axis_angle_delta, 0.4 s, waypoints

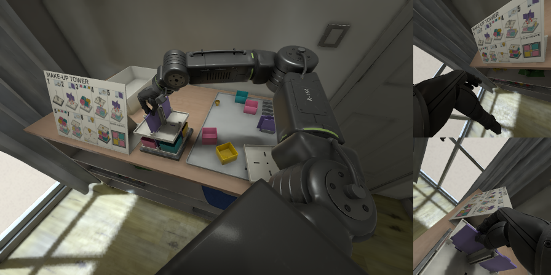R 544 -133 212, 11 8 -99, 81 56 14, 0, tips 13 34 104, 20 44 106, 5 45 105, -9 36 47, -18 35 43. L 504 264 248, 0 0 -100, -100 0 0, 81, tips 13 10 103, 18 -89 104, 3 -90 105, -11 -90 102, -24 -88 86. Base. Head -38 49. Camera 115 -48 527, 52 -40 -76, -61 -79 0

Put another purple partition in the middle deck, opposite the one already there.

right position: 0.0 0.1 -1.0; thumb: 0.9 4.0 -2.9; index: -0.8 -2.7 -1.7; middle: -0.2 -2.3 -1.6; ring: 0.0 0.0 0.0; little: 0.0 0.0 0.0
left position: 0.0 0.0 0.0; rotation: 1.00 0.05 -0.02 0.1
base: 0.0 0.0 0.0
head: 0.1 0.0
